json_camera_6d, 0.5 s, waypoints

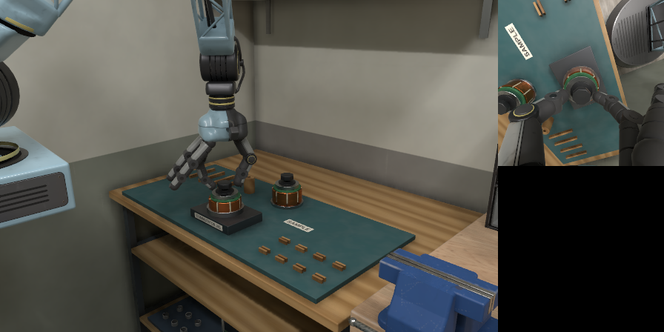R -59 33 1093, 2 95 32, -96 10 -25, 43, tips 0 -34 176, 30 124 157, 0 32 178, -30 125 157. Camera 497, -3 -95 -32
{"arm": {"position": [-0.059, 0.033, 1.093], "rotation": [0.272, 0.300, -0.914, -0.962, 0.102, -0.252], "gripper": 0.043, "thumb": [0.000, -0.034, 0.176], "index": [0.030, 0.124, 0.157], "middle": [0.000, 0.032, 0.178], "ring": [-0.030, 0.125, 0.157]}}

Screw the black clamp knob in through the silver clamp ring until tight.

{"arm": {"position": [-0.059, 0.033, 1.093], "rotation": [0.268, 0.301, -0.915, -0.963, 0.101, -0.249], "gripper": 0.030, "thumb": [0.000, -0.027, 0.176], "index": [0.030, 0.124, 0.158], "middle": [0.000, 0.025, 0.178], "ring": [-0.030, 0.125, 0.157]}}
